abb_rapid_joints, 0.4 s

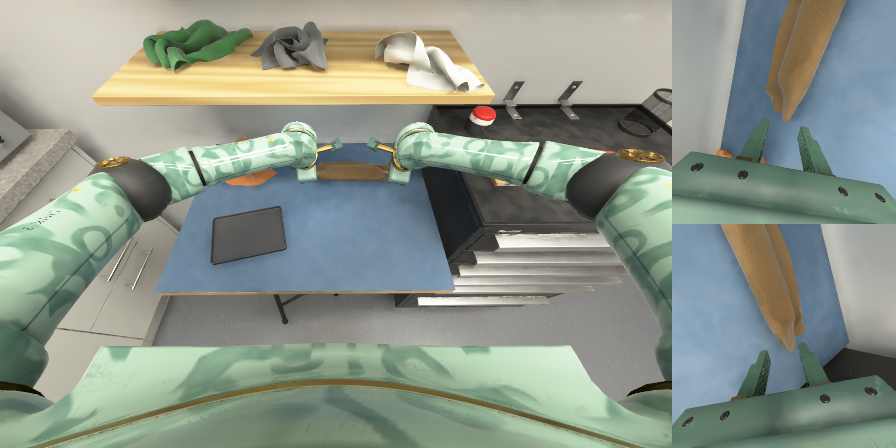R joints 79 30 -95 82 66 -68 4, 622 -169 890, 52 0 -85, 84 -17 51, 40. L joints 74 16 -88 72 63 -75 4, 631 78 889, 53 -1 -85, -84 -10 -53, 40. Torso joints 359. Base. Head 0 58. Camera 127 0 1381, 53 0 -85, 0 -100 0
T_ROB_R: MoveAbsJ [78.7,30.4,-95.3,81.5,66.0,-67.9,4.4], vmax, fine, tool0;
T_ROB_R: g_MoveTo 39.8;
T_ROB_L: MoveAbsJ [74.4,16.2,-88.4,71.9,62.7,-74.8,3.6], vmax, fine, tool0;
T_ROB_L: g_MoveTo 40.4;
Set_torso [359.3];
Set_base [0.0,0.0,0.0];
Set_head [-0.1,58.0];

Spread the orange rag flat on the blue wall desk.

T_ROB_R: MoveAbsJ [78.5,33.4,-93.7,88.6,67.8,-73.4,17.9], vmax, fine, tool0;
T_ROB_L: MoveAbsJ [72.9,19.8,-86.1,75.8,61.4,-76.1,14.5], vmax, fine, tool0;
T_ROB_L: g_MoveTo 37.4;
Set_base [-0.1,0.0,0.0];
